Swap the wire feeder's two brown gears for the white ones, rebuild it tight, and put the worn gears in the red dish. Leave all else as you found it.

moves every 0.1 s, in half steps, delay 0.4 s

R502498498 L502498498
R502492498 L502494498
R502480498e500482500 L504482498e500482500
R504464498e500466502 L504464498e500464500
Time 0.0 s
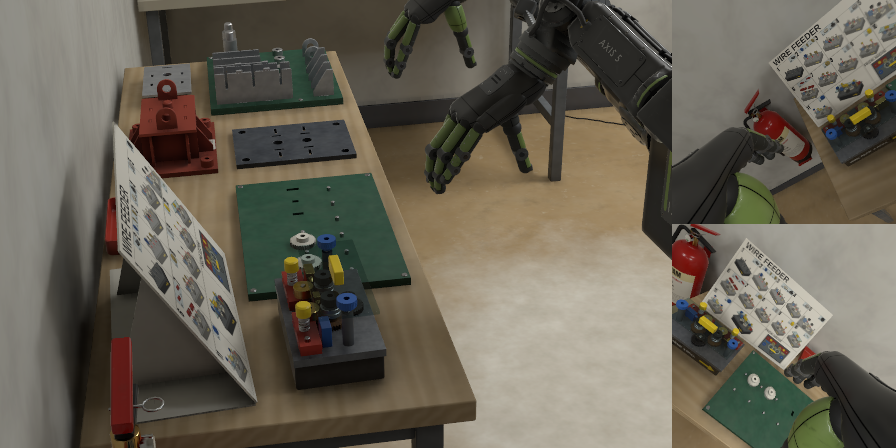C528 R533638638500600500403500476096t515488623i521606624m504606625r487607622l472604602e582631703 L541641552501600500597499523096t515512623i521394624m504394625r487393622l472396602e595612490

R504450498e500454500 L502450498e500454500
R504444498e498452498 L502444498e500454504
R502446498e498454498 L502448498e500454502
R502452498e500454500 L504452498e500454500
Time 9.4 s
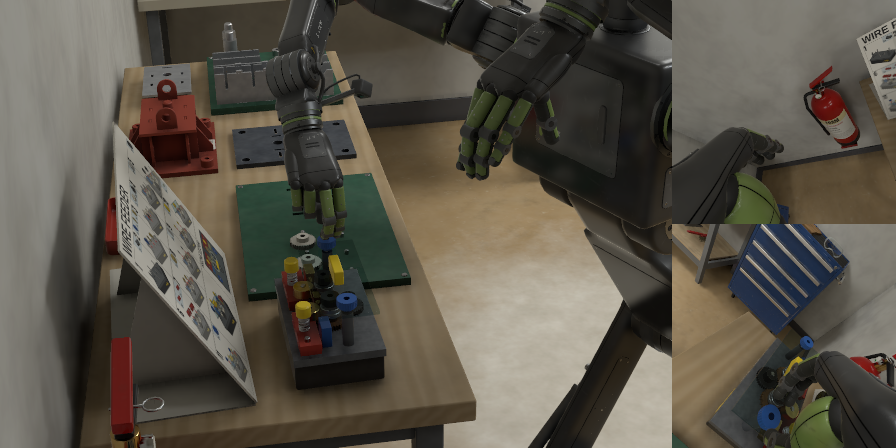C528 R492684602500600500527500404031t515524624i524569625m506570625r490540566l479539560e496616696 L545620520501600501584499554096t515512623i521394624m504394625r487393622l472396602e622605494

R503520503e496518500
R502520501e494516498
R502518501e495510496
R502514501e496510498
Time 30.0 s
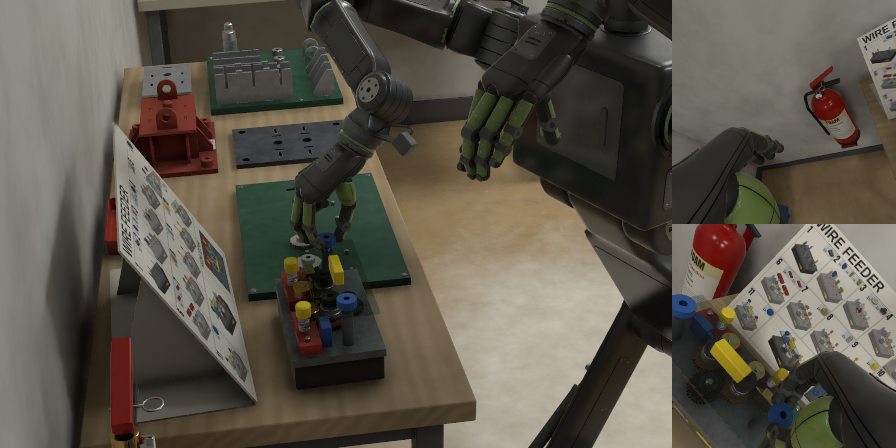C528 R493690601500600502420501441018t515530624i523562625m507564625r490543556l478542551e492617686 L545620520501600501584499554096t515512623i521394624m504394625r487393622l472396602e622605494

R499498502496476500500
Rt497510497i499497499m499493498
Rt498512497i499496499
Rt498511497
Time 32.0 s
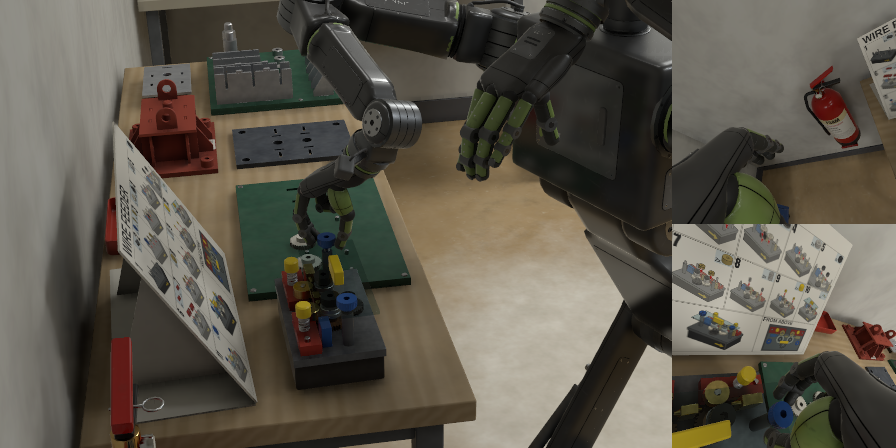C528 R491690601500600500425500566031t515524624i524569625m507570626r490540564l479538557e487617652 L545620520501600501584499554096t515512623i521394624m504394625r487393622l472396602e622605494

R500498504498614499500
R500498504498616499500l500501501
R499500506498616499500
R499500506497614501500e494508550
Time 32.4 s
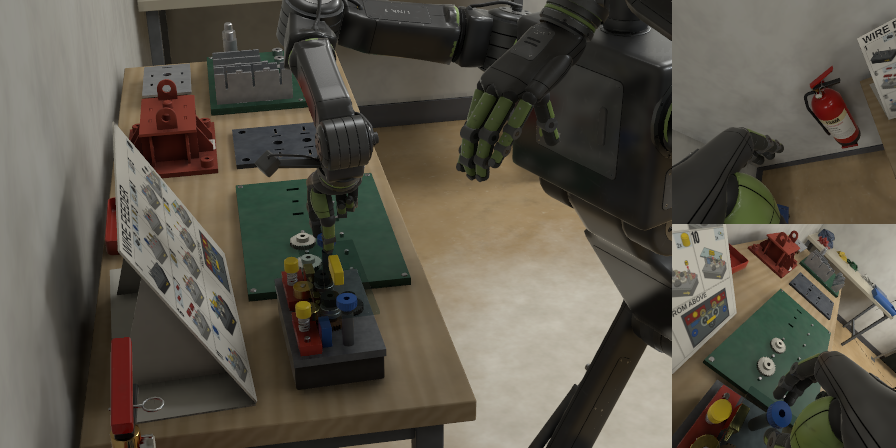C528 R491690602500600500501500600031t515524624i524569625m507570626r490540566l479538559e487621647 L545620520501600501584499554096t515512623i521394624m504394625r487393622l472396602e622605494

R502500505499616502500
R502498505500614500500
R502498505498614499500
R505498504497616501500e512498599
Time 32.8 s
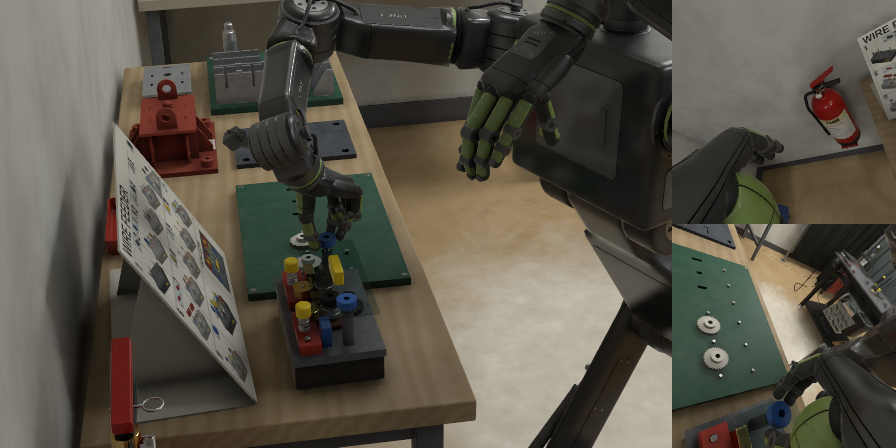C528 R491690602500600500577500564031t515524624i524569625m507570626r490540566l479539559e485625654 L545620520501600501584499554096t515512623i521394624m504394625r487393622l472396602e622605494

R505498504497616501500
R503498503497614501500
R504500502497612501500
R504498500497604501500
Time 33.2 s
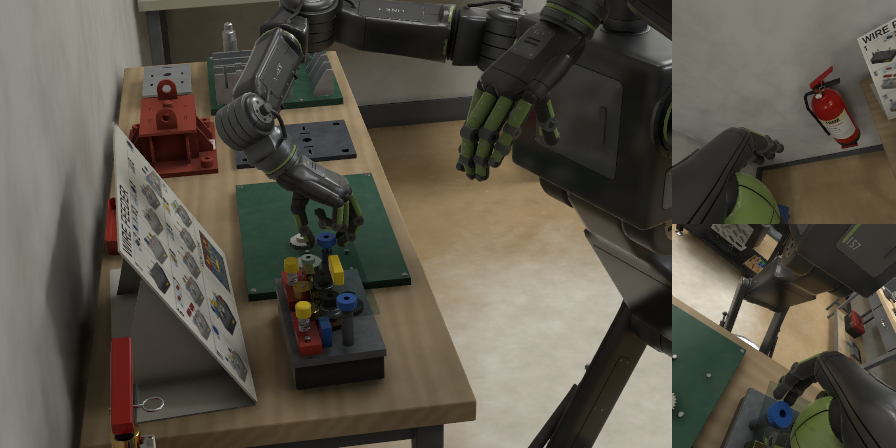C528 R492690602500600501599500484031t515524624i524569625m507570626r490540566l479539560e486626672 L545620520501600501584499554096t515512623i521394624m504394625r487393622l472396602e622605494

R504498500497594503500e532478562
R505496498497568503500
R505496498497534501500
hold
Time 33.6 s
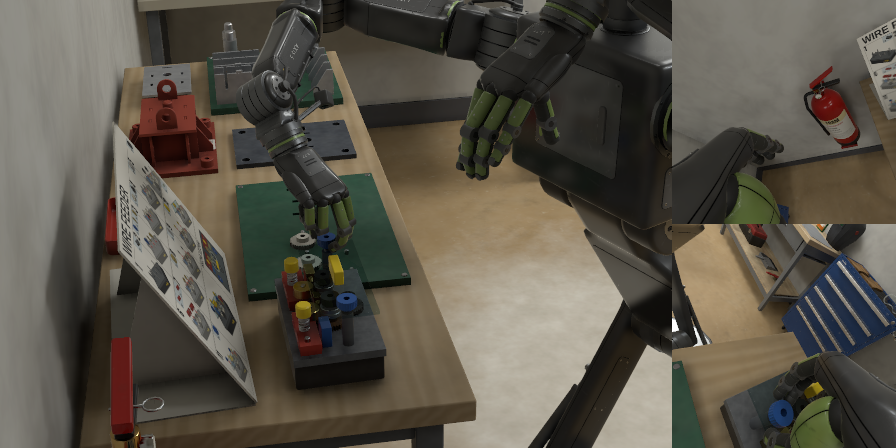C528 R492690603501600501555500417031t515524624i524569625m507570626r490540566l479539560e492625692 L545620520501600501584499554096t515512623i521394624m504394625r487393622l472396602e622605494

hold
hold
R503498503500494500500t500504500i500496500m500494499
R503498503500490500500
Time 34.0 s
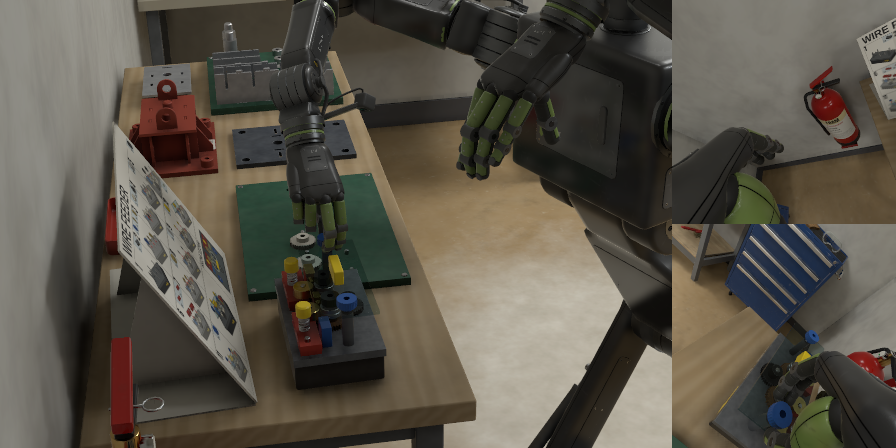C528 R492690602500600499527500404031t515524624i524569625m507570626r490540566l479539560e495621696 L545620520501600501584499554096t515512623i521394624m504394625r487393622l472396602e622605494

R502498501500480500500t500504500
R502498501502468501500t500499500i500501500m500499500
R501498503502450501500t500510497i499496499m499494498r500500498l500500499
R501498503501432498500t502525491i498489497m499488495r500500497l500500497
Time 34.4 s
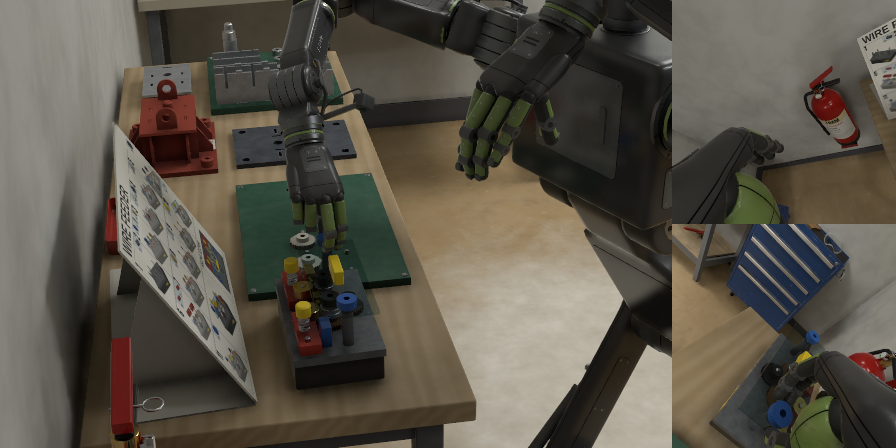C528 R492690602500600499530499405025t515527624i524566625m507567625r490540566l479539560e495622696 L545620520501600501584499554096t515512623i521394624m504394625r487393622l472396602e622605494

R501498503501410498500t504537483i497482494m499481491l501500497
R502498501500392500500t503529488i498486495m500484493r500500497
R502498501500384500500t502523491i499489496m500486494r500500497l501501498
R502498501502384501500l501501498e478500395
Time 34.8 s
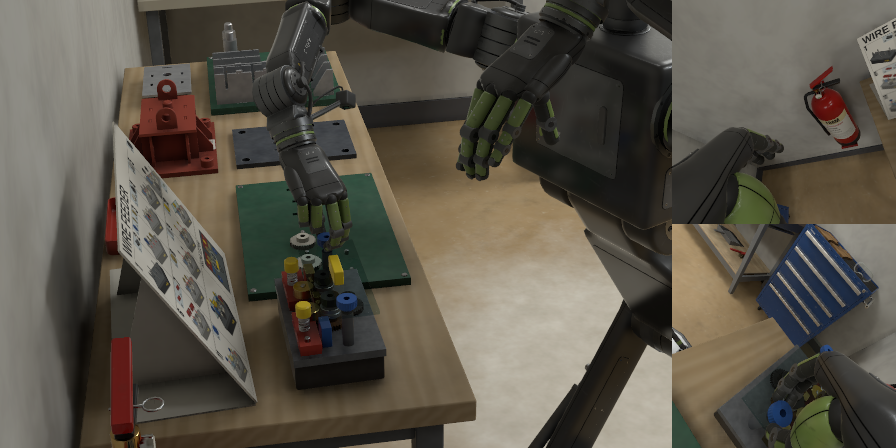C528 R492690603500600500562500421019t516531623i523564625m506565625r490541565l478539558e492624690 L545620520501600501584499554096t515512623i521394624m504394625r487393622l472396602e622605494

R502498501502382501500t501523491i498490497m499487494r500500497l500500498
R502496501502382501500t501522491i498491497l500500498
R502496501502382501500t501521492i498492497m499488495r499500497l500500498e501490413
R503496499502382501500t500519493i499493498m500490496l500501498e508472421
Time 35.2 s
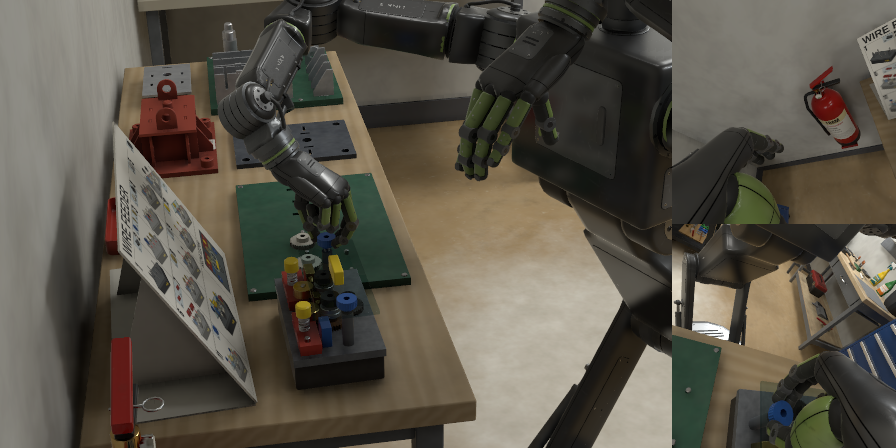C528 R491690603500600499600500492017t516532623i524563624m507565625r491540561l479540555e486626671 L545620520501600501584499554096t515512623i521394624m504394625r487393622l472396602e622605494

R503496499502382501500t500518493r500501498l500501498
R504496502501382503500t500518494m500491496r500501498
R504496502501384503500t499517494i499493498l500501499
R502496501501382503500r500501499
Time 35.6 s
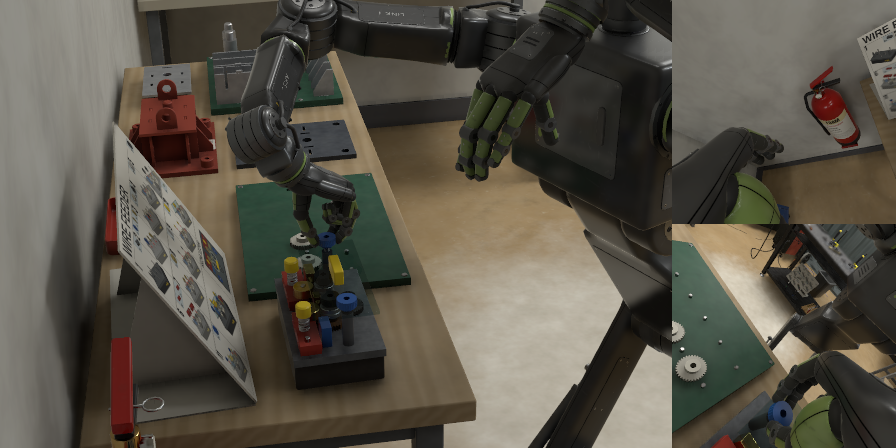C528 R491690602501600499571500570018t517531623i523563624m506564625r490540558l479540553e485623653 L545620520501600501584499554096t515512623i521394624m504394625r487393622l472396602e622605494

R502496501502382501500
R502496501500382500500e504474515
R502496501499382502500r499502499
R503496503499382502500t499521493i499490497m500487496
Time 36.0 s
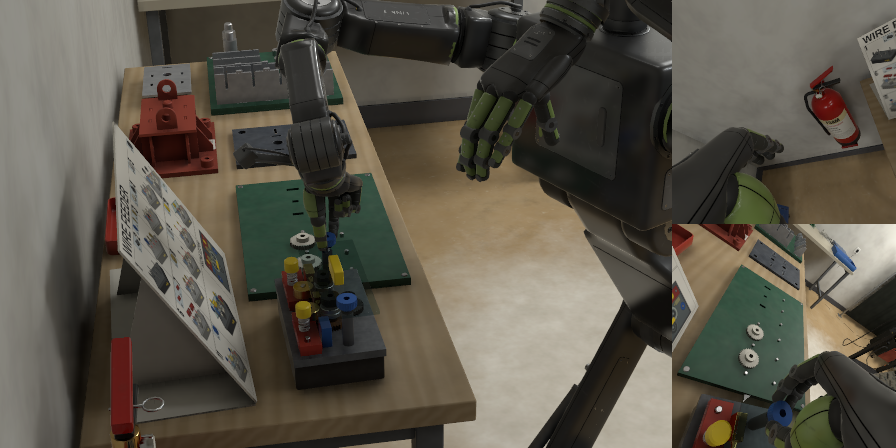C528 R491690602501600500493500600018t517531623i523564625m506565625r490541557l478542551e487620647 L545620520501600501584499554096t515512623i521394624m504394625r487393622l472396602e622605494

R501496503499382502500
R501496503500382500500e503484589
R501498503500384500500t500520493i498492498m499488495
R503498503500384500500t500518494i499494498m499490496
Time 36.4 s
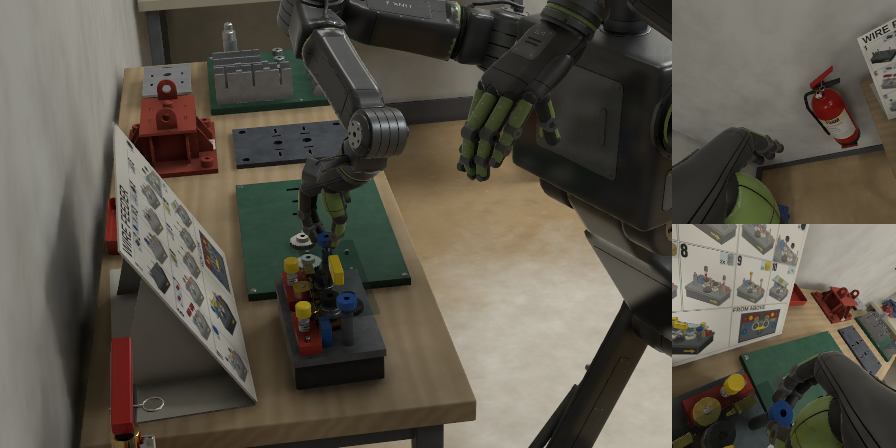C528 R492690601501600501419500559018t516532623i524563625m506565625r490543556l478542551e487616653 L545620520501600501584499554096t515512623i521394624m504394625r487393622l472396602e622605494

R502498505500386500500t500515496i499496499m499491497
R500498504498392499500t499513496i499496499m500493497e532522623
R500498504498404499500t499512497i499497499
R500498504498414499500t499511497
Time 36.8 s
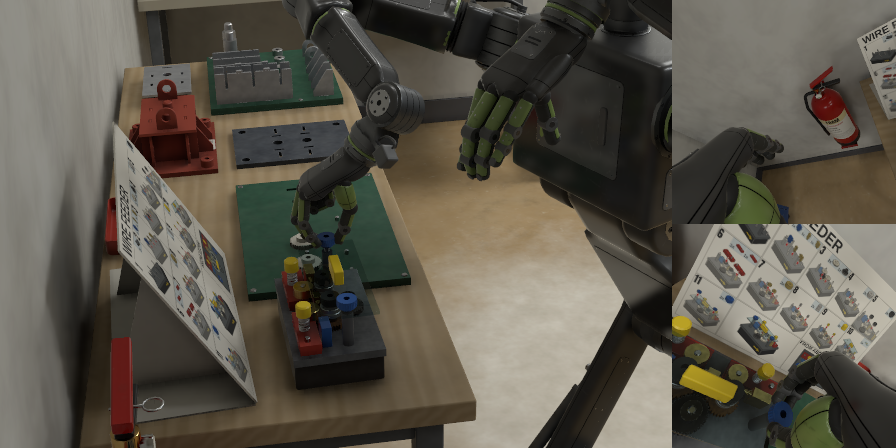C528 R492690602501600502403501476018t515531624i524562625m506564626r490543556l478542551e489615674 L545620520501600501584499554096t515512623i521394624m504394625r487393622l472396602e622605494

R500500504498422499500t499510497
R499498502498448499500t499511497e513502525
R499498502498478499500t499512496i499495499
Rt499514496m499491497
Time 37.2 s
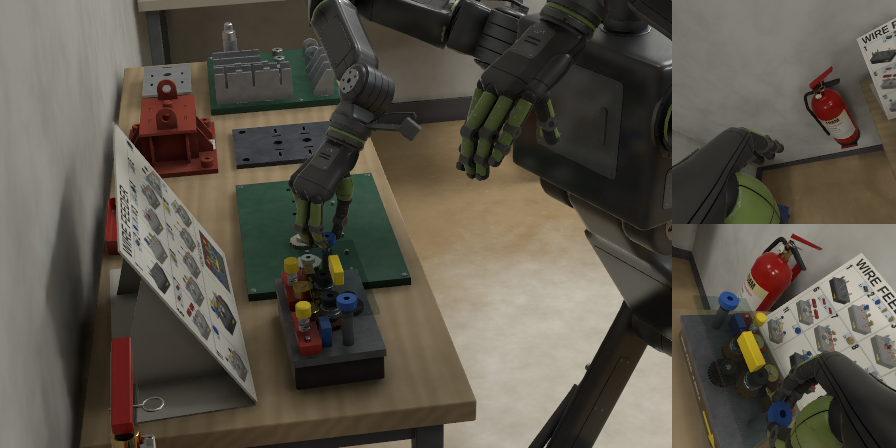C528 R493689602500600502443501418019t515531624i524563625m506565625r490543556l478542551e495619695 L545620520501600501584499554096t515512623i521394624m504394625r487393622l472396602e622605494

hold
Rt499512496m500492497
R499498502498508499500t499505499i500498500m500497499
R499500502498516499500t500499500i500501500m500501500
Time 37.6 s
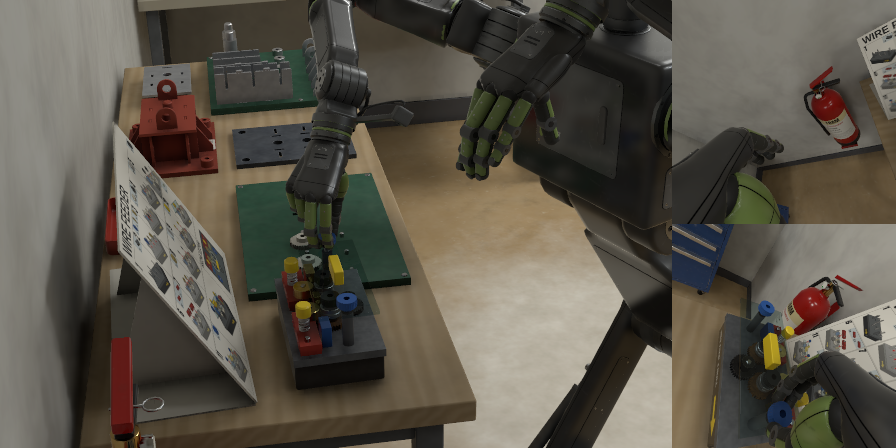C528 R493689602500600501465501406018t516531624i523563625m506565625r490543556l478542551e497619698 L545620520501600501584499554096t515512623i521394624m504394625r487393622l472396602e622605494

R500500500500540500500t500497500i500503500m500503500e488522488
R500500500500570500500t500496500i500505500m500504500e477532468
R500498500500590500500
R501496498500602500500m500502500
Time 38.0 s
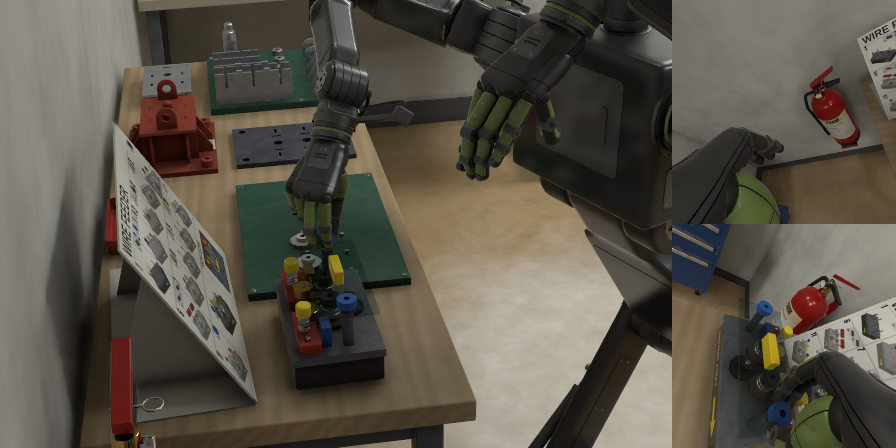C528 R493689602500600500460500408020t515530624i524564625m506566626r490543556l478542551e496620698 L545620520501600501584499554096t515512623i521394624m504394625r487393622l472396602e622605494

R503496497499608502500t500498500i500501500r500498504l501498502
R503498497499614502500i500501500r500499503l501497503
R501498498500616500500r501497504l500498506e481488372
R503498499502616501500t500499500r500499505e498460375
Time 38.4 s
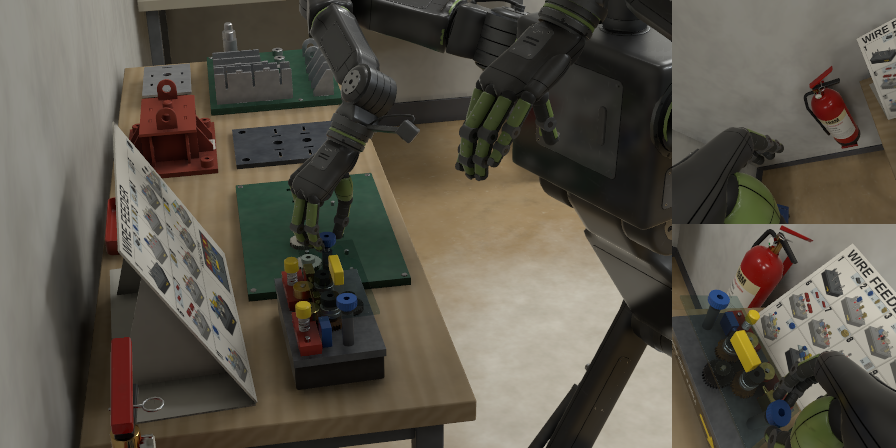C528 R492690602501600501415501448028t515526624i524568625m506569626r490543556l478542551e490623687 L545620520501600501584499554096t515512623i521394624m504394625r487393622l472396602e622605494

R502496501502616501500l500500503e505466393
R499496502502616501500r500500504l501500502
R500498504500618500500l501500502
R499500506500616500500r500500502e500522459
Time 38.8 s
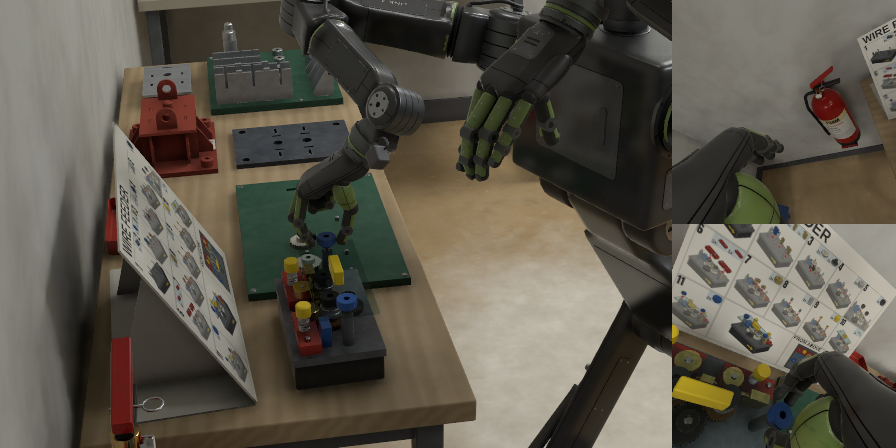C528 R492690601501600500404501529030t515525624i524569625m506570626r490540561l478539556e486619661 L545620520501600501584499554096t515512623i521394624m504394625r487393622l472396602e622605494

R500498504500614500500
R500498504498616499500r500500501
R500498504498616499500e496516509
R499500506498616499500
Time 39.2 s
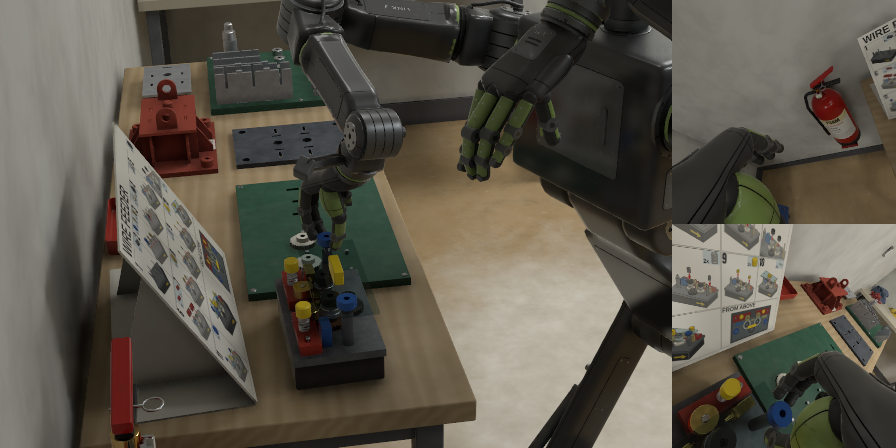C528 R491689602500600500459500591030t515524624i524569625m506570626r490540565l479539559e487620648 L545620520501600501584499554096t515512623i521394624m504394625r487393622l472396602e622605494

R499498506500614500500
R501498507500614500500
R502500505499616502500e496506564
R502500505497616501500
